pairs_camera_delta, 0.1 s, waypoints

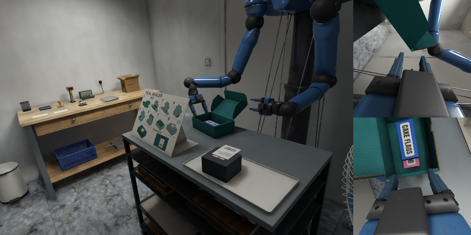R 159 -31 1319, 33 93 -18, -88 23 -41, 82. L 451 -78 1175, -44 -18 88, 8 -98 -16, 44. Base. Camera 500, -9 -94 -33

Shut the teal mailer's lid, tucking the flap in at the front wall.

R: position x=+3 y=+12 z=+3 rotation rx=+0.8 ry=+0.1 rz=+0.0 grip=+1 | L: position x=-27 y=-15 z=+33 rotation rx=-0.6 ry=-6.1 rz=-2.1 | base forward=+0 left=+0 turn_left=+0.0
